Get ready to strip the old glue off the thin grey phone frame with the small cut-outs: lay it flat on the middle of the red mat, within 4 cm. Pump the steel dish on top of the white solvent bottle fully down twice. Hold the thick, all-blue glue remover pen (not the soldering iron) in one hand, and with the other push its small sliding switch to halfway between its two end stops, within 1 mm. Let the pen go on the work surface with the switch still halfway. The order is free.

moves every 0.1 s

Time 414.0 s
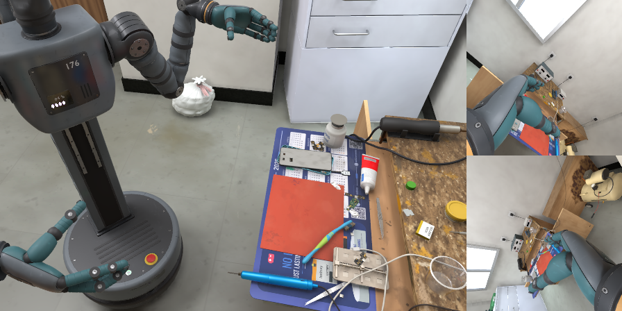C547 R445631328574498567563539432096t515488623i521606624m504606625r487607622l472604602e354661353 L509619465537510408407496462096t515512623i521394624m504394625r487393622l472396602e448677490

R499500501 L499500501
hold
Ri501500500r500489501l500498501
R499499500i502500500m501500500r500458494l502476507
Rm502500500r502436467l506446496 L499499500
Rm502500500r503448447l507438468
Ri501500500r502476456l504462454
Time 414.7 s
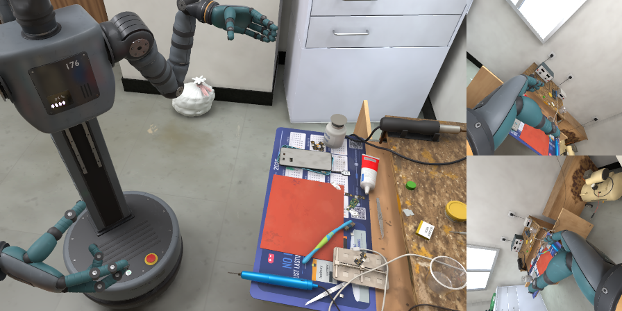C547 R445631328574498567563539432096t515488623i523606624m506606625r489543592l477551598e354660353 L509619465537510408407495462096t515512623i521394624m504394625r487393622l472396602e448677490

Rl502488462
Rl500500484
Rr500501495l501500494
Rr500500498l500500498 Lt507496501i500497499m500499500
Rr500500498 Lt537474501i501491496m500491499r500496499
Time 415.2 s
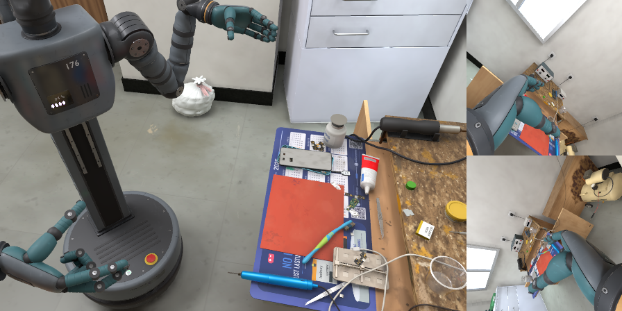C547 R445631328574498567562539432096t515488623i524605624m506606625r490540568l479539560e354660353 L509619465537510408407495462096t516511623i521394624m504394625r487393622l472396602e448677490

Rr500500498 Lt558443487i503475486m500478495r499487495l497496497
Rr500500498 Lt551418467i505470479m500461483r497472485l494491493
Lt511411453i505470475m500464479r496469480l490484486
Lt486437463i503484485r496478484l491484485
Li501495495m500491491r498491492l494492492
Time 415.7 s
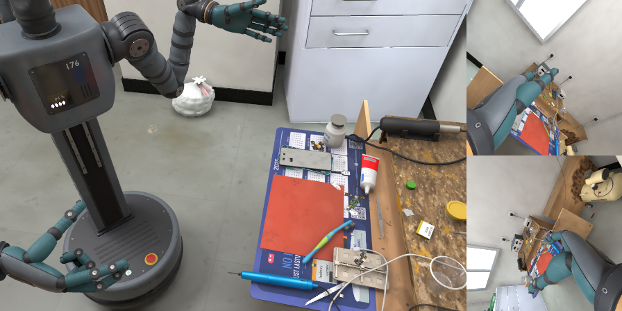C547 R445631328574498567563539432096t515488623i524605624m506606625r490540566l478539560e354660353 L509619465537510408407495462038t571408580i526360602m504350605r484359602l464383593e448677490

Lt488491496i499501501m500499499
Lt494506506i493525519m500526518r500512509l499501500
Lt492521512i491557526m500573520r502550520l502523512
Lt482535511i493578519m501600485r505590499l510561505
Lt471544501i497561506m502578455r507586460l515575476
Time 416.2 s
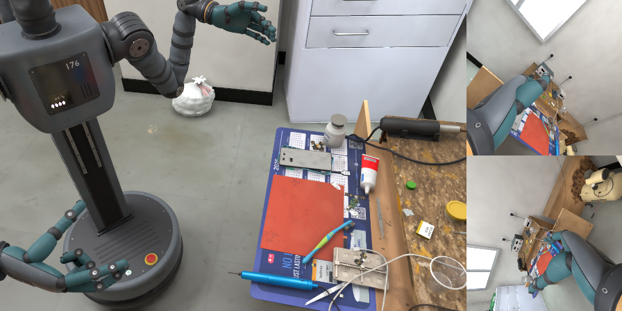C547 R445631328574498567563539432096t515488623i524605624m506606625r490540566l478539560e354660353 L509619465537510408407495462000t551417588i517416629m504420622r484410620l466409605e448677490

Lt471538494m502536456r506550447l512552456
L499500501t482523493m501508480
Lt492509497i500502499m501502493l503502487
Lt496503497i500502499m500500495r500500497l501500495
L501501500501500499500i500505499m500500496
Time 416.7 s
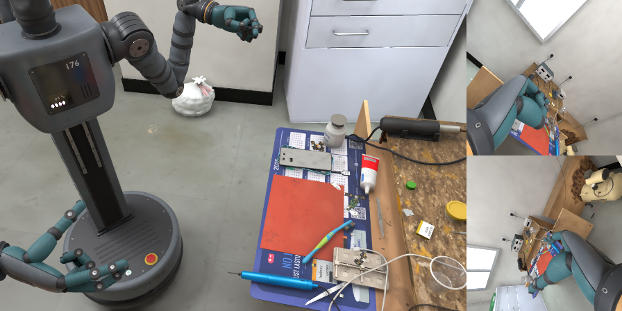C547 R445631328574498567563539432096t515488623i524605624m506606625r490540566l478539560e354660353 L509619465537510408408495462000t523454582i517448626m506457576r490460567l477462562e448677490

L503502500503501499500t498502499
L508505499507501497500i501504499
L514509498512502496500
L518512498514502495500i500501500
L521513498516502494500
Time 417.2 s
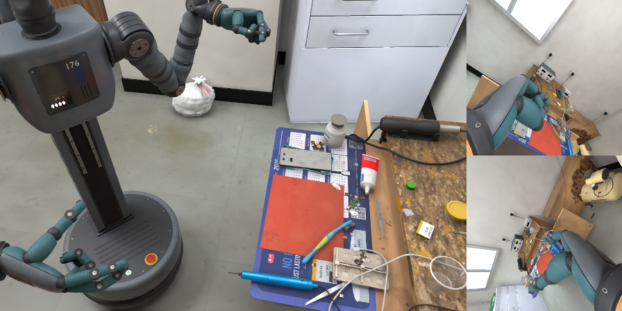C547 R445631328574498567562539432096t515488623i524605624m506606625r490540566l478539560e354660353 L515624464535523409406507465000t521456581i518452625m506457574r490460567l478462559e449677491

L521513497517502493500
L521513496517502493500
L521513496517502494500
L521514497517502494500
L521514497517502493500
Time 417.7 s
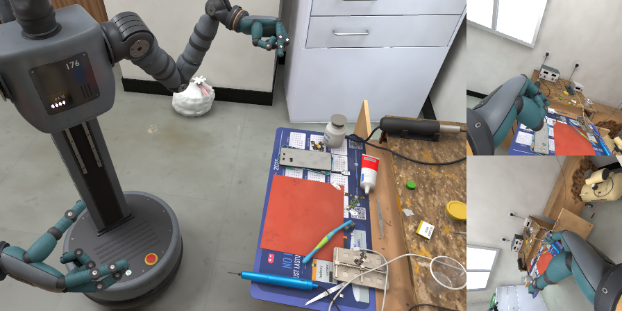C547 R445631328574498567562539432096t515488623i524605624m506606625r490540566l478539560e354660353 L528633463535547419407528476000t521456581i517452625m506457574r490460567l478462559e452674494

L521514496517502493500
L520514496517502494500
L520514496517502494500
L521513496517502493500
L521513496517502493500
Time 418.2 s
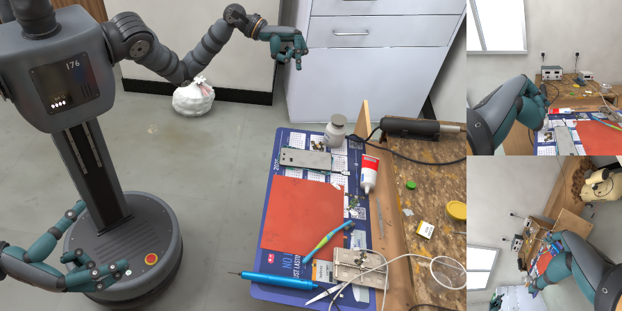C547 R445631328574498567562539432096t515488623i524605624m506606625r490540566l478539560e354660353 L540641461539567437411544492000t521456581i517452625m506457574r490460567l478462559e456671497

L520514496517502493500
L520514496517502493500
L520514495517502494500
L520514495517502494500
L521515496517502493500
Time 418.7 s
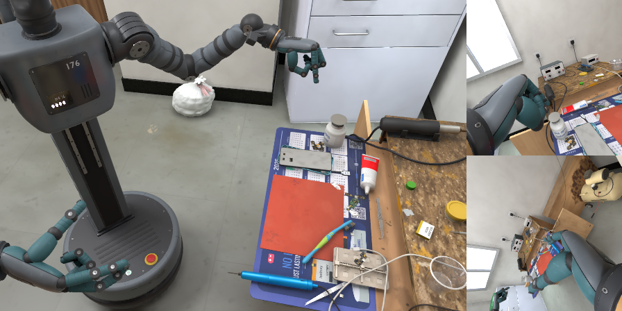C547 R445631328574498567562539432096t515488623i524605624m506606625r490540566l478539560e354660353 L553650459545580459416553513000t521456581i517452625m506457574r490460567l478462559e462666499

L521515496517502493500
L520514495517503493500
L519515495516503493500
L518516496516502494500
L516517496517502494500
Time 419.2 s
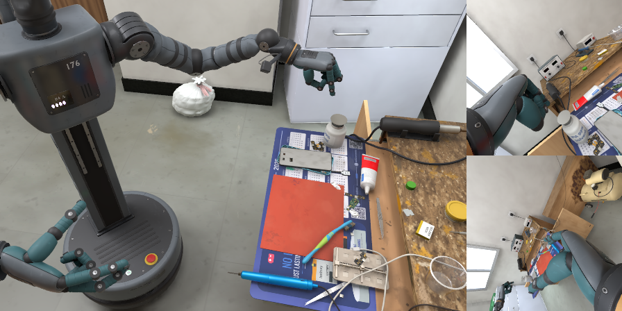C547 R445631328574498567562539432096t515488623i524605624m506606625r490540566l478539560e354660353 L565660458553583484424555535000t521456581i517452625m506457574r490460567l478462559e467662500

L516522497513502495500
L517528498506501497500
L514526499502500498500
L508519500
L502511500
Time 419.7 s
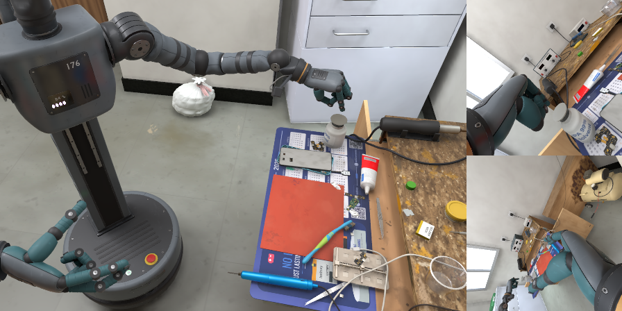C547 R445631328574498567562539432096t515488623i524605624m506606625r490540566l478539560e354660353 L573673457557582494427553543000t521456581i517452625m506457574r490460567l478462559e470662497

hold
L499500500
hold
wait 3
L497498501
hold
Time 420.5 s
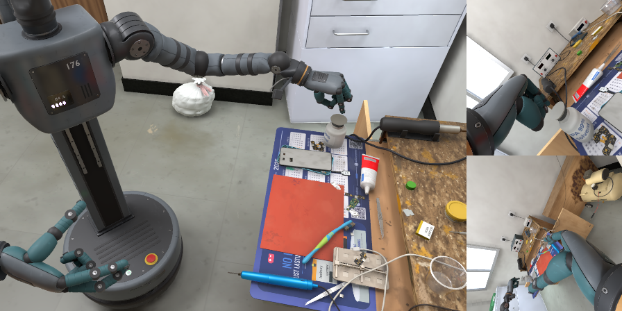C547 R445631328574498567562539432096t515488623i524605624m506606625r490540566l478539560e354660353 L573674457557582494428554543000t521456581i517452625m506457574r490460567l478462559e470662497

hold
L499499500
hold
L499500500
L498503500
L498507499
L498510499
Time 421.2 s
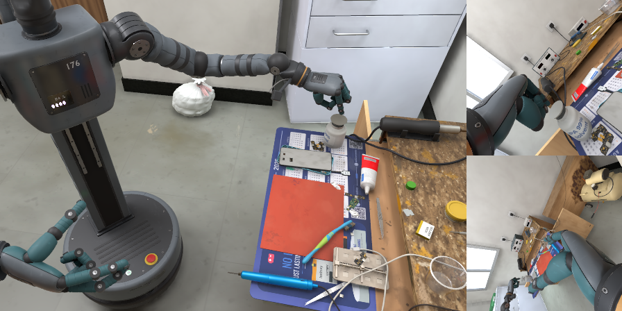C547 R445631328574498567563539432096t515488623i524605624m506606625r490540566l478539560e354660353 L573675457557582494427554543000t521456581i517452625m506457574r490460567l478462559e469663497

L498511499
L498511500
L499511500
L499510501
L499508501
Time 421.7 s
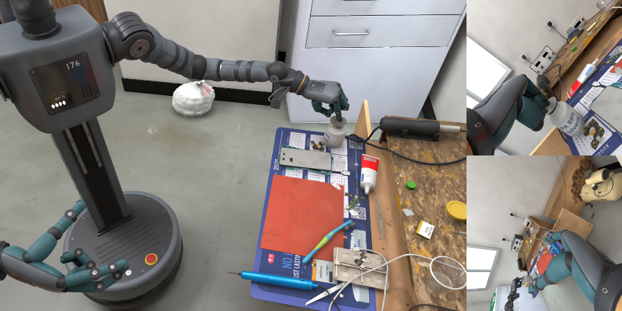C547 R445631328574498567563539432096t515488623i524605624m506606625r490540566l478539560e354660353 L573681456557582493428554543000t521456581i517452625m506457574r490460567l478462559e468665496

hold
hold
hold
hold
L499499501
L499494501
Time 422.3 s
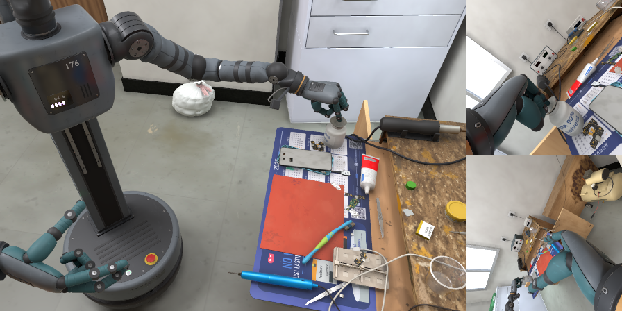C547 R445631328574498567563539432096t515488623i524605624m506606625r490540566l478539560e354660353 L573681456557582493428554543000t521456581i517451625m506457574r490460567l478462559e468665496

L499490500
L499488500i500501500
L499492501
hold
L499502500
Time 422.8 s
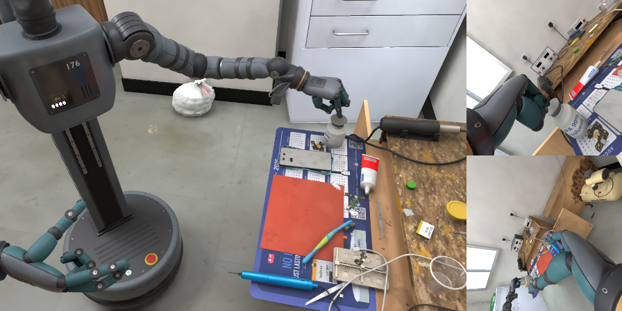C547 R445631328574498567563539432096t515488623i524605624m506606625r490540566l478539560e354660353 L573678457557582494427554543000t521456581i517453624m506457574r490460567l478462559e468664496

L499506500
L499509500
L499508500
L498505500i500498501
hold
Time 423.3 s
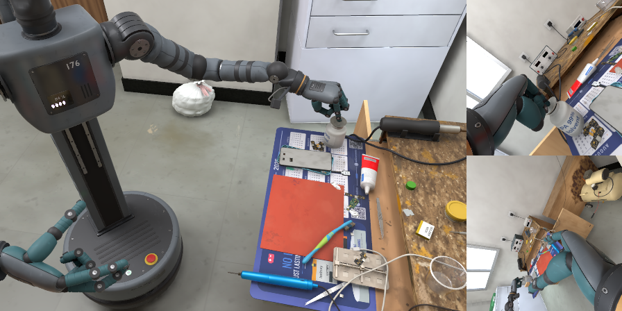C547 R445631328574498567562539432096t515488623i524605624m506606625r490540566l478539560e354660353 L573681456557582493428554543000t521456581i517453624m506457574r490460567l478462559e468665496

hold
hold
hold
L499494500
L499487500
L495481497501504500500i500501500
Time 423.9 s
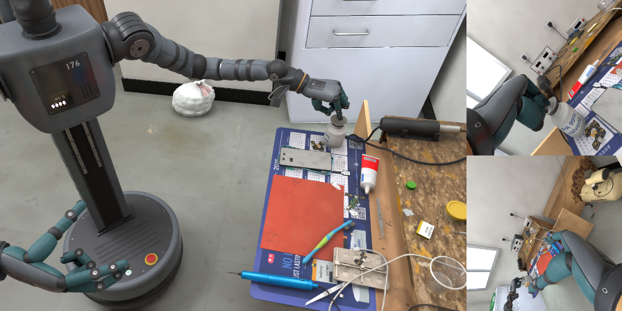C547 R445631328574498567562539432096t515488623i524605624m506606625r490540566l478539560e354660353 L573679456557582494427554543000t521456581i517451625m506457574r490460567l478462559e468664496

L489480493501508500500
L482487487502513500500
L478496483503517500500
L478502483504518499500
L479506484504518499500
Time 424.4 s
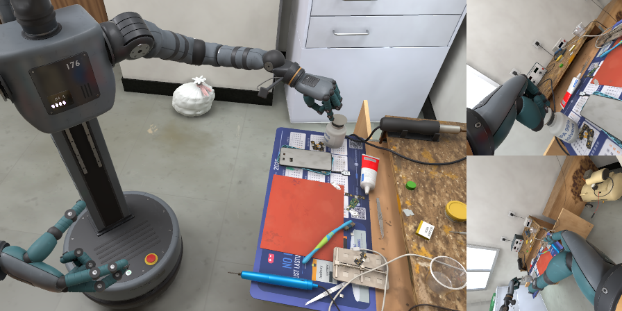C547 R445631328574498567563539432096t515488623i524605624m506606625r490540566l478539560e354660353 L564674449554582484441551563000t521456581i518453624m506457574r490460567l478462559e468656505

L480511485503518500500
L481517486503518501500
L483523488503519500500
L485526490503519500500
L487526490503517500500
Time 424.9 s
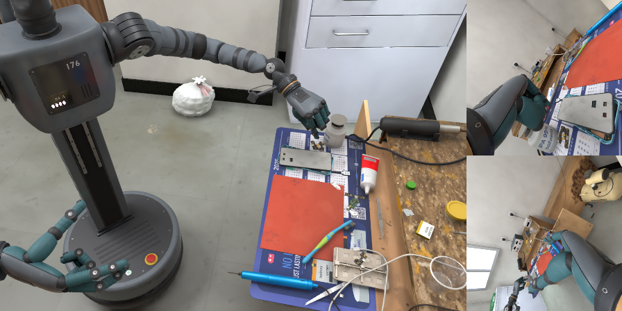C547 R445631328574498567562539432096t515488623i524605624m506606625r490540566l478539560e354660353 L554685441546584472466546582000t521456581i518453624m506457574r490460567l478462559e468654506

L488525491503515499500
L491518494502511499500
L494510496501507500500
L497504498501504500500
hold
